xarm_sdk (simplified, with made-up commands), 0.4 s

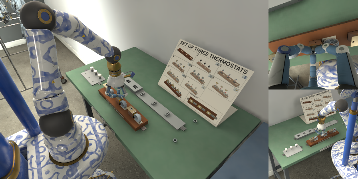R 358 184 913, 1 0 -100, -56 -83 0, 13, tips 0 -14 132, 13 7 131, -13 7 132. Base. Camera 124 -490 1559, 34 68 -65, 89 -46 -2
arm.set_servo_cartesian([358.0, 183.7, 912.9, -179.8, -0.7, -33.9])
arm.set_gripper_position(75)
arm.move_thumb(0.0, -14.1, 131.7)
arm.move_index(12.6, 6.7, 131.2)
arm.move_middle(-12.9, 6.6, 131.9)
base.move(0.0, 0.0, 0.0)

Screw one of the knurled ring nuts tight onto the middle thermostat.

arm.set_servo_cartesian([358.2, 184.1, 913.2, -179.8, -0.7, -33.3])
arm.set_gripper_position(65)
arm.move_thumb(0.0, -14.2, 131.2)
arm.move_index(12.6, 6.2, 130.7)
arm.move_middle(-12.9, 6.1, 131.4)
base.move(0.0, -0.1, 0.0)
